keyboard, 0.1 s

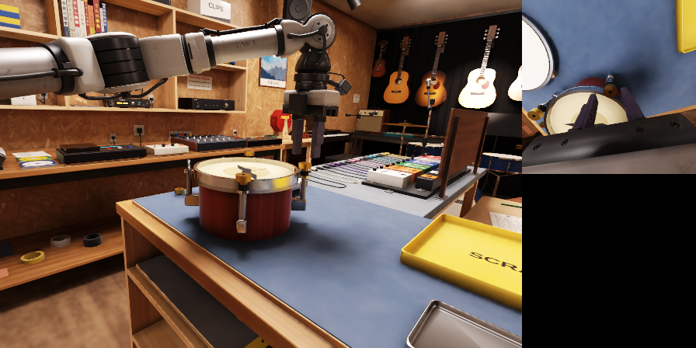R 99 88 586, 1 100 0, 63 0 -78, 42. Base. Camera 263, 1 24 97, 100 -5 0

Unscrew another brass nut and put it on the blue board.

> d1 f6 s1
